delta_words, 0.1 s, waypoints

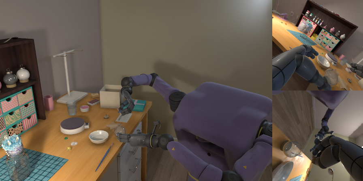R -73 538 1096, -57 52 -64, 74 -1 -67, 3, tips 16 29 106, 26 48 107, 7 48 107. L -33 588 956, -42 26 87, 90 0 43, 83, tips 17 11 104, 26 -92 107, 7 -92 107. Camera 682, 0 36 93, 100 0 0

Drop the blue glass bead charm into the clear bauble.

R left 3 up 6 near 18 tipnear 9 ccw 2 tipleft 9 close 3t500502500i500499499m500500499 L right 0 tipaway 0
